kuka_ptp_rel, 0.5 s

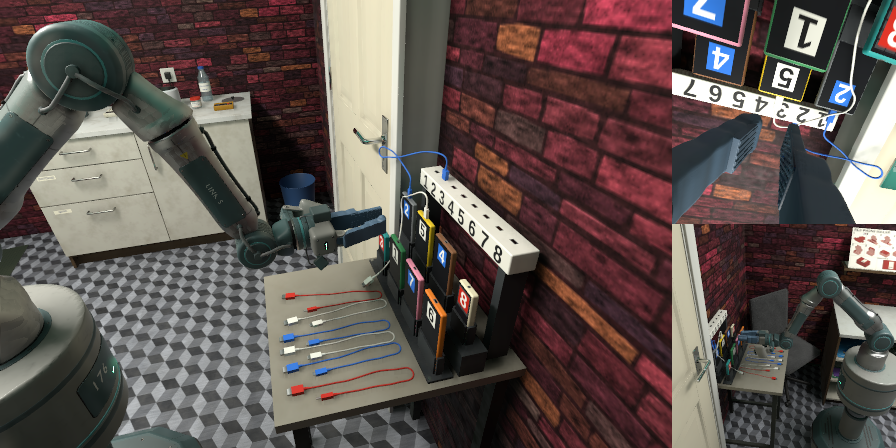R joints -3 44 115 -2 -70 2, 763 40 963, 100 8 1, -8 100 2, 23. Torso joints 104. Base. Camera 559 -602 1360, 15 84 -52, 97 -22 -6

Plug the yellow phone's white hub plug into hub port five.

PTP_REL {A1 -12.00, A2 -3.47, A3 4.79, A4 18.71, A5 19.21, A6 -6.66}
